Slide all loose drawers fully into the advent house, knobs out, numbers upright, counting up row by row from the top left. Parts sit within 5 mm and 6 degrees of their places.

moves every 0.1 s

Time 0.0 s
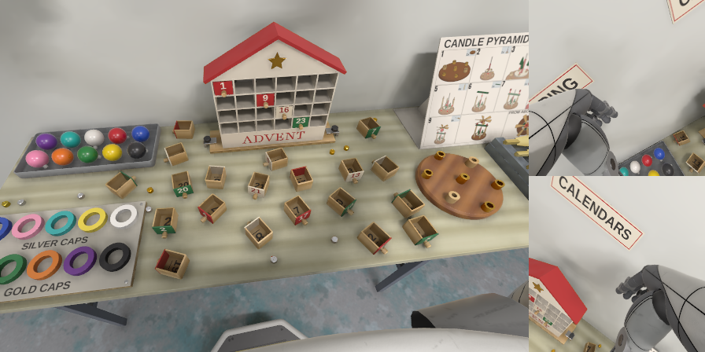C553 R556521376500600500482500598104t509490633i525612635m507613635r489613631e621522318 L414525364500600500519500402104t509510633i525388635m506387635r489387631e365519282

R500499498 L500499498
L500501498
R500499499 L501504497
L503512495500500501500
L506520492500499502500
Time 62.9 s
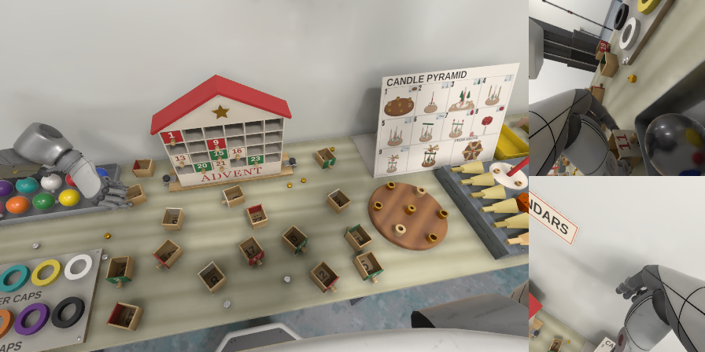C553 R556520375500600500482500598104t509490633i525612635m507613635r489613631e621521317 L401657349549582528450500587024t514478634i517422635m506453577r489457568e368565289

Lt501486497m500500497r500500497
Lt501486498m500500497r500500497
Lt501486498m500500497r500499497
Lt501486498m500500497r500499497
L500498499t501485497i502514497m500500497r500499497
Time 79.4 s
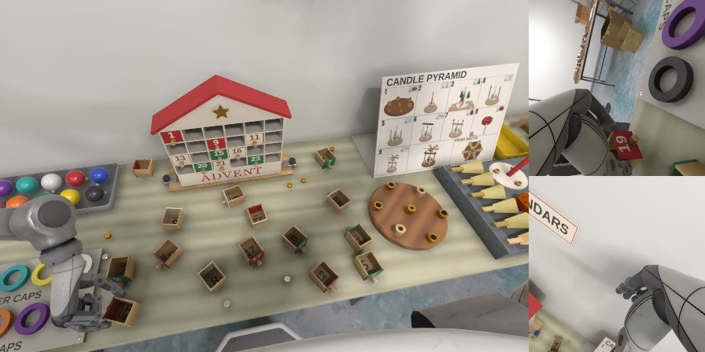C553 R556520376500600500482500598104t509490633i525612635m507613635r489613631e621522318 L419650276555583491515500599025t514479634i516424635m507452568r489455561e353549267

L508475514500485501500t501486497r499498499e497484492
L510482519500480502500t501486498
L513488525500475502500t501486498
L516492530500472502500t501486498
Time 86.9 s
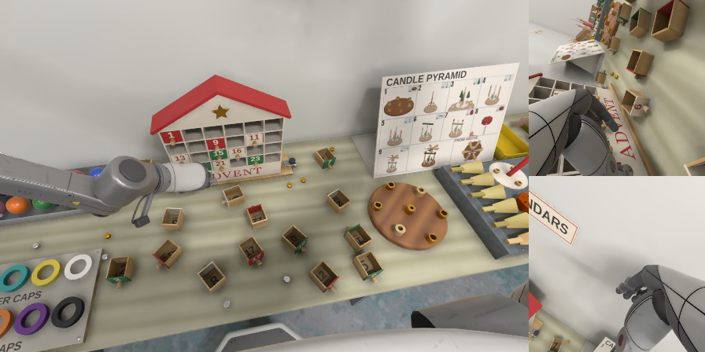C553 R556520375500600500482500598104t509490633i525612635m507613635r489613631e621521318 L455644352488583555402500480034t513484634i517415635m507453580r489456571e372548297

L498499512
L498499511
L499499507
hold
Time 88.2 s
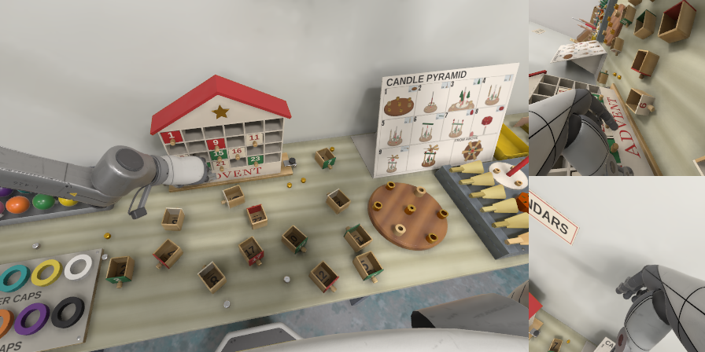C553 R556520375500600500482500598104t509490633i525612635m507613635r489613631e621521318 L454642353490586550402500481038t513486634i517412635m507453580r489456571e372544297

L498492492485504497500
L497494489482505497500
L496493484480505497500
L496491478480505498500
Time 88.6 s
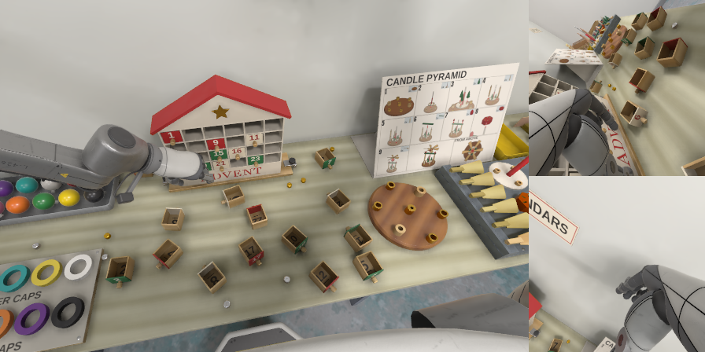C553 R556520376500600500482500598104t509490633i525612635m507613635r489613631e621521317 L454639348496596529401500487038t513487634i517412635m507453580r489456571e374536297

L495490474480505498500
L495490471480505498500
L495491471480505499500e509486505
L495491472480506499500
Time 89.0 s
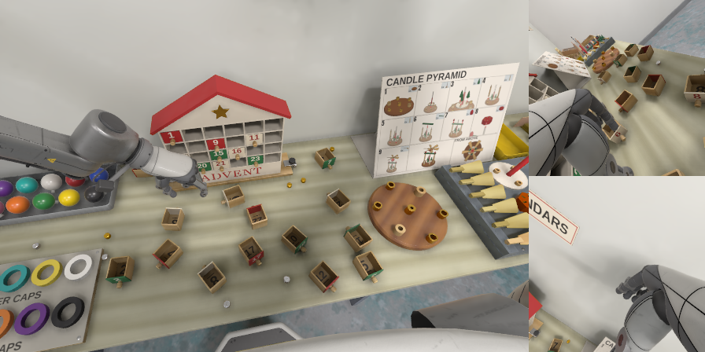C553 R556520375500600500482500598104t509490633i525612635m507613635r489613631e621521318 L452636336500600502400501494038t513487634i517412635m507453580r489456571e376527298

L495493475480506500500
L496495479481505500500e510500509
L495499485483504500500e506508508
L494505490487503500500e506514509
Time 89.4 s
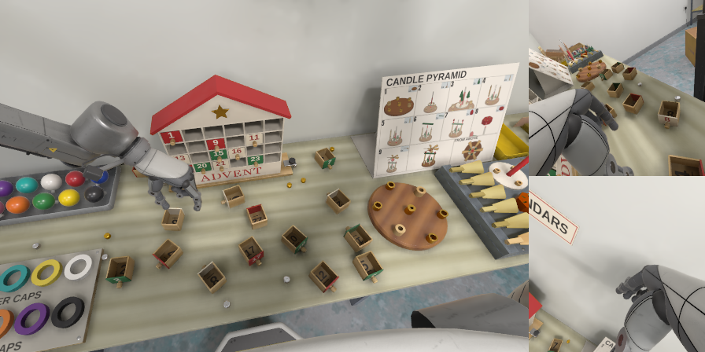C553 R556520376500600500482500598104t509490633i525612635m507613635r489613631e621522318 L450634327500597477400501501038t513487634i517412635m507453580r489456571e379526300

L492509497491502501500e505515508
L491513501495501501500e501520505
L493511503497501500500e499520503
Le498513501
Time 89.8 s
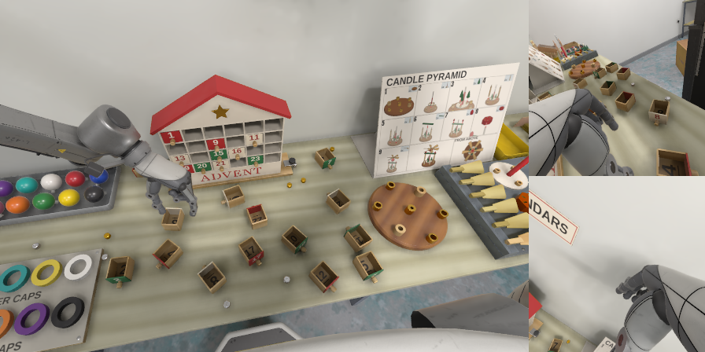C553 R556520375500600500482500598104t509490633i525612635m507613635r489613631e621521317 L447638327499595468400500503038t513487634i517412635m507453580r489456571e379533302

L499501500
hold
hold
L496502504e500507501
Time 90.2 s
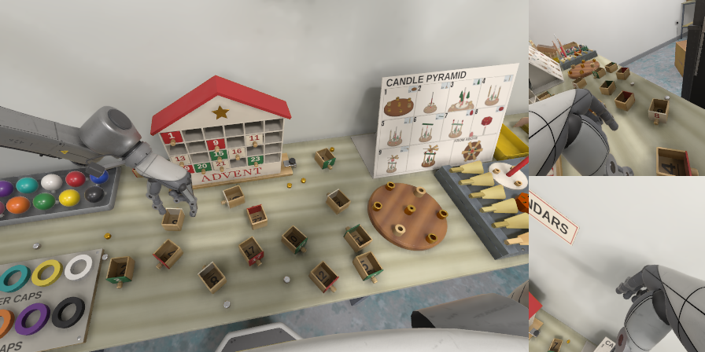C553 R556520375500600500482500598104t509490633i525612635m507613635r489613631e621522317 L447639327499595467400501504038t513487634i517412635m507453580r489456571e379534302

L490507509e496516499
L484513515
L480518519501500501500
L482520518
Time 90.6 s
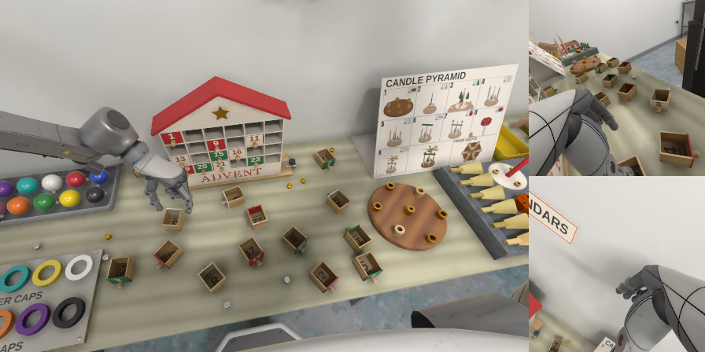C553 R556521375500600500482500598104t509490633i525612635m507613635r489613631e622522317 L442644333499595467400500504038t513487634i517412635m507453580r489456571e378541302

L485521515i500502500
L492522508t501496500i500505500
L496523502t501493500i500508500
L499520499t502490500i500510500
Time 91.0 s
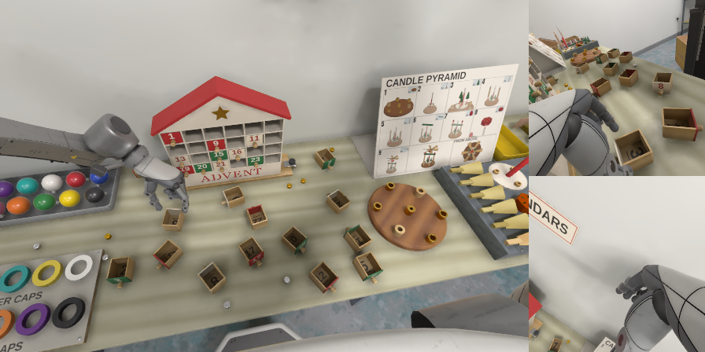C553 R556521375500600500482500598104t509490633i525612635m507613635r489613631e621522317 L437653337499595468400500504033t513483634i517416635m507453580r489456571e380549304

L500515499t502492500i500510500
L500508499t501492500i500505500
Lt499501500
Lt500495499i501508498m500500497r500500497
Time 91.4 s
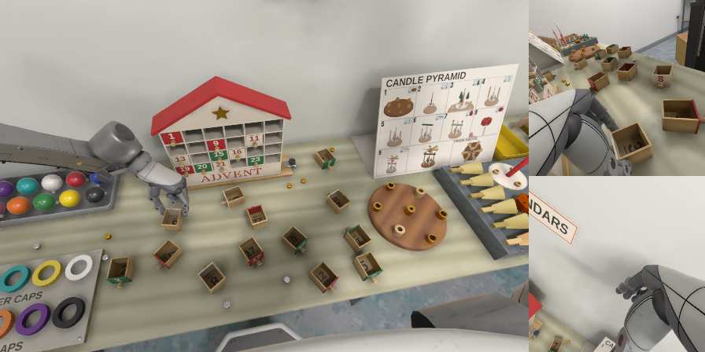C553 R556521375500600500482500598104t509490633i525612635m507613635r489613631e621522317 L437658337498595468400500504026t514479634i516421636m507453580r489456571e381552304

Lt500490498i501513497
Lt500488497m500500496r500500497
Lt501484497i501514497m500500497r500500497
Lt501485497m500500497r500500497
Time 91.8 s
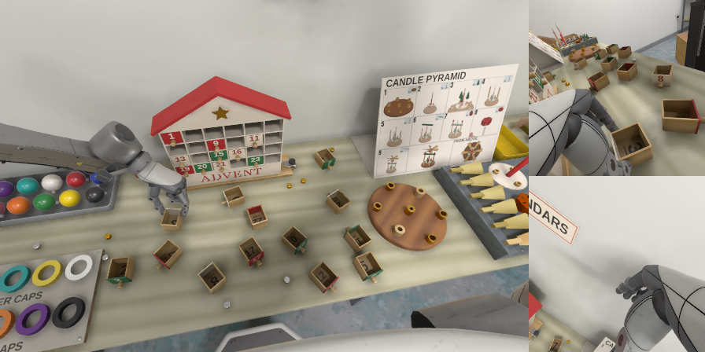C553 R556521375500600500482500598104t509490633i525612635m507613635r489613631e621522317 L437658337498595468400500504025t514479634i516423635m507453576r489456568e381552304

Lt501485497m500500497r500500497
Lt501485497m500500497r500500497
Lt500486498m500500497r500499497
Lt500486498m500500497r500499497
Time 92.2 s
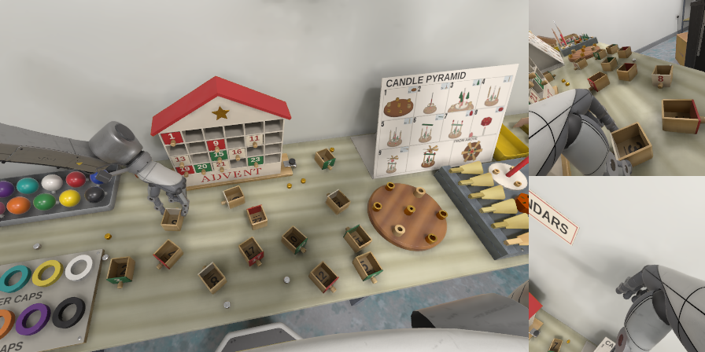C553 R556521375500600500482500598104t509490633i525612635m507613635r489613631e621522317 L437658337498595468400500504025t514479634i516423635m507453572r489456564e381552304

L500492499t500486498m500500497r500499497
L500484498t500485497m500499497r500499498
L500472497t500485497
L500463494t500485497r500498499
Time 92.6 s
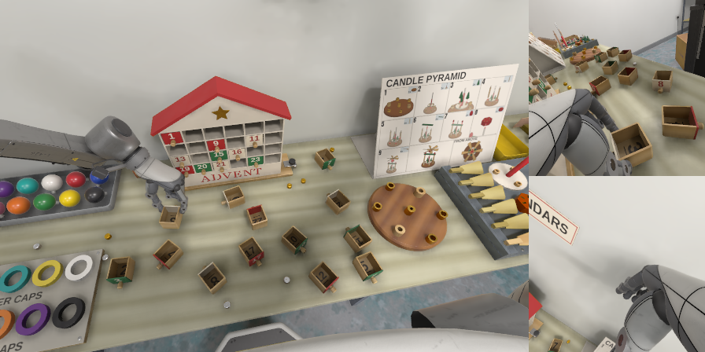C553 R556521375500600500482500598104t509490633i525612635m507613635r489613631e621522317 L437652337498595468400499504025t514479634i516423635m507452568r489455561e379548303

L501455489t500486497m500499499
L503453484t500486497
L506457484500505500500t500486497
L510464487500511500500t500486497
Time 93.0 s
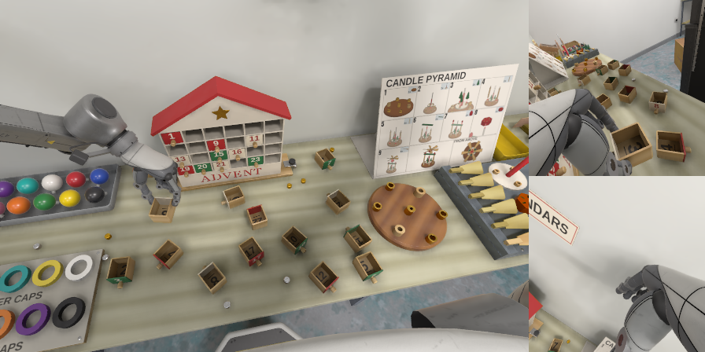C553 R556521375500600500482500598104t509490633i525612635m507613635r489613631e622522317 L439634332497595469400499506026t514479634i516423635m507451567r489453560e375533299

L515472492500518499500t500486497
L519476496500523499500t500486497e526487519
L522480499501527500500t499486498
L522482500501529500500t499486498
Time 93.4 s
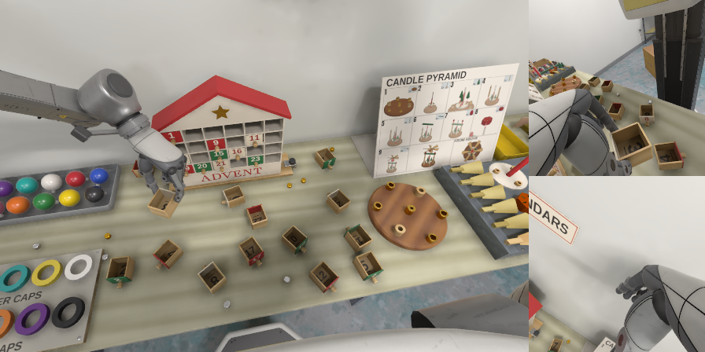C553 R556520376500600500482500598104t509490633i525612635m507613635r489613631e621522317 L446623330489596472407500535026t514479634i516423635m507451567r489453560e384526304

L522483502501529499500t499486498
L522485502501529499500t499485497i502514497
L522487503501529499500t499485497
L521488503501530499500t499485497
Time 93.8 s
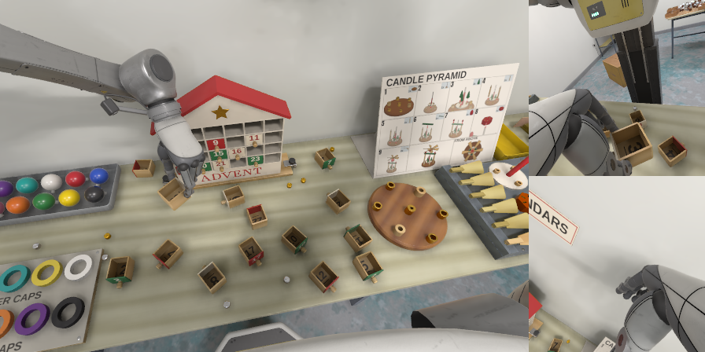C553 R556520375500600500482500598104t509490633i525612635m507613635r489613631e621522317 L454617332481596481429500570026t514479634i516423635m507451567r489453560e398523313

L520488503501530499500t499485497
L519489503501529499500t499485497
L519489504501529499500t499485497e540495513
L518490503501529499500t499485497e540494511
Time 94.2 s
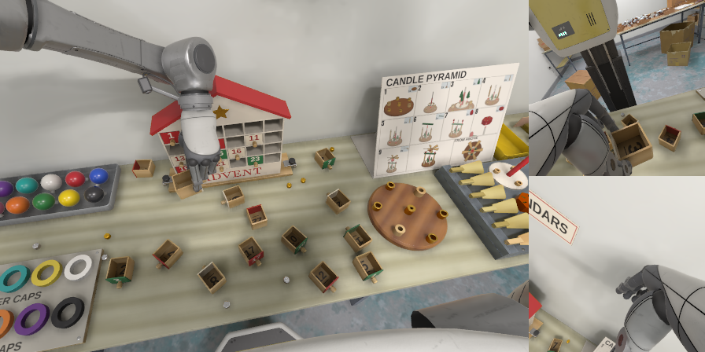C553 R556520375500600500482500598104t509490633i525612635m507613635r489613631e621522317 L462613334476597491464500593026t514479634i516423635m507451567r489453560e413521318

L517490504501529499500t499485497
L515491504500529498500t499485497
L513491505500529498500t499485497
L512492504500529498500t499485497
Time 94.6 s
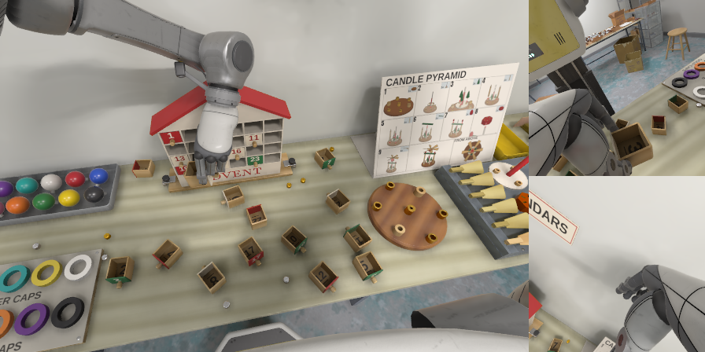C553 R556520375500600500482500598104t509490633i525612635m507613635r489613631e621521317 L469609337478597501505500600026t514479634i516423635m507451567r489453560e425519321

L511492505500529499500t499485497
L509493506500529499500t499485497
L506495506500529499500t498485497
L504495507500529498500t498485497e518492499
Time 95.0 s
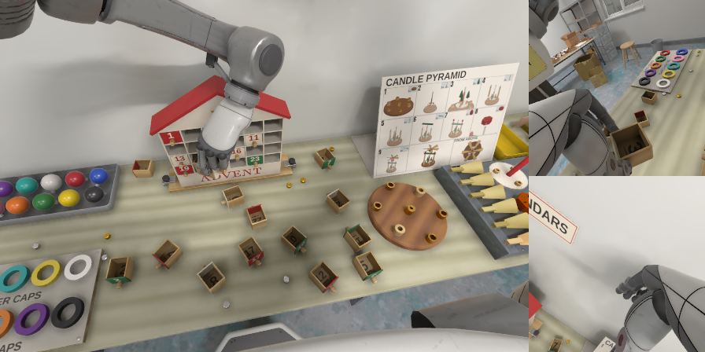C553 R556520375500600500482500598104t509490633i525612635m507613635r489613631e620521317 L473607340482598510545500589026t514479634i516423635m507451567r489453560e434516321

L501497507499529498500t498485497e515491498
L498498508499529499500t498485497
L497499509499528499500t498485497
L496499510500527499500t498485497
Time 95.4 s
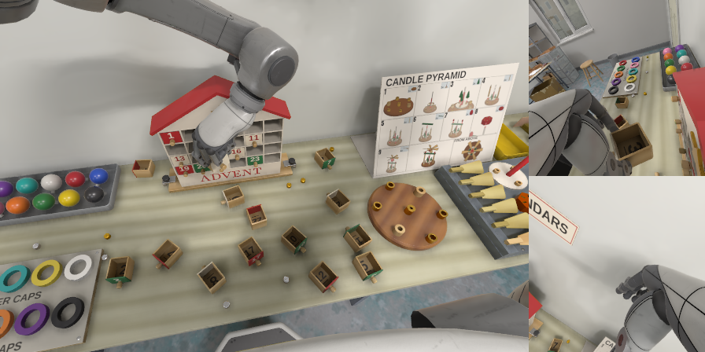C553 R556520375500600500482500598104t509490633i525612635m507613635r489613631e620522317 L474606344489598514577500563026t514479634i516423635m507451567r489453560e438512320

L496499511500523499500t498485497
L497499510499519500500t498485497
L497498510499513500500t498485497
L497499509500509500500t498485497
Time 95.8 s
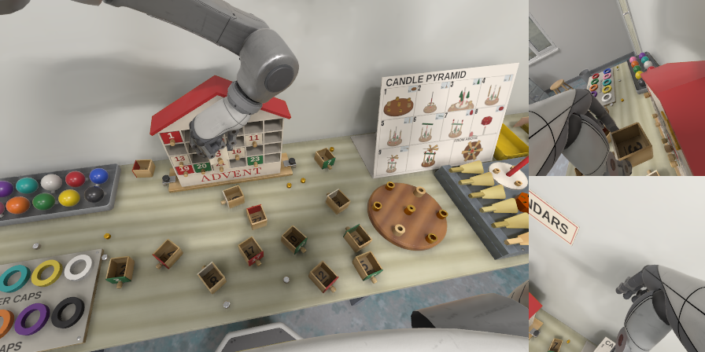C553 R556520375500600500482500598104t509490633i525612635m507613635r489613631e621522318 L473606349494599514592500540026t514479634i516423635m507451567r489453560e439510319

L497499506t498485497
Lt498485497
Lt498485497
Lt498485497
Lt498485497
Lt498485497
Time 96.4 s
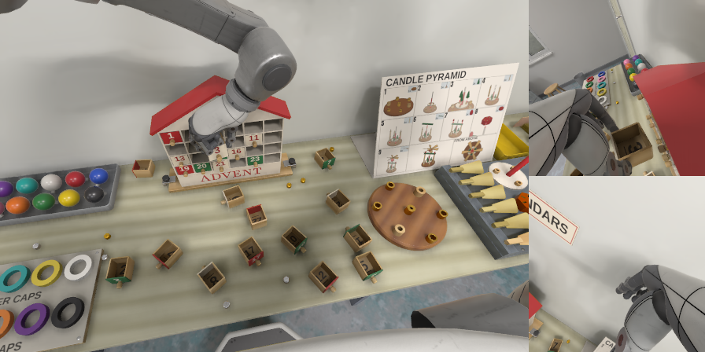C553 R556520375500600500482500598104t509490633i525612635m507613635r489613631e621522317 L472606351495599515593500536026t514479634i516423635m507451567r489453560e438510319

Lt498485497
L499499498t498485497
Lt498485497
Lt497485497
Lt497485497
Lt497485497
L499499500t497485497
L498499503500500499500t497485497
L498499507t497485497
